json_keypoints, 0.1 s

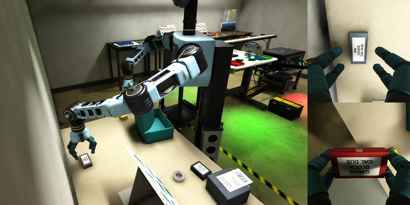R 397 -222 114, 0 0 -100, 0 100 0, 88, tips 19 -51 131, 19 53 132, -19 53 132, -19 -51 132. L 571 285 66, 0 0 -100, -85 -53 0, 57, tips 19 37 131, 19 -37 131, -19 -37 131, -19 37 131. Base. Camera 251 996 689, -2 -89 -46, -100 2 -1
{"right": {"points": [397.3, -221.8, 233.9, 396.9, -275.6, 113.8, 397.3, -167.7, 114.0], "thumb": [18.8, -50.9, 131.1], "index": [18.6, 53.2, 131.9], "middle": [-18.6, 53.0, 131.5], "ring": [-18.6, -51.1, 131.5]}, "left": {"points": [571.5, 285.0, 186.3, 538.2, 264.7, 66.4, 603.8, 305.3, 66.2], "thumb": [18.6, 36.6, 131.1], "index": [18.6, -36.8, 131.0], "middle": [-18.6, -36.7, 130.9], "ring": [-18.6, 36.8, 131.0]}, "base": [0.0, 0.0, 0.000]}

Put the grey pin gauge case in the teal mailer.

{"right": {"points": [397.2, -221.7, 234.6, 396.9, -268.0, 114.6, 397.2, -175.0, 114.7], "thumb": [18.7, -13.2, 126.3], "index": [18.6, -3.7, 120.7], "middle": [-18.6, -5.0, 119.5], "ring": [-18.6, 4.8, 118.2]}, "left": {"points": [571.9, 285.2, 156.1, 538.7, 264.8, 36.2, 604.4, 305.5, 36.0], "thumb": [18.6, 36.8, 131.2], "index": [18.6, -37.4, 131.0], "middle": [-18.6, -37.0, 130.9], "ring": [-18.6, 37.4, 131.0]}}
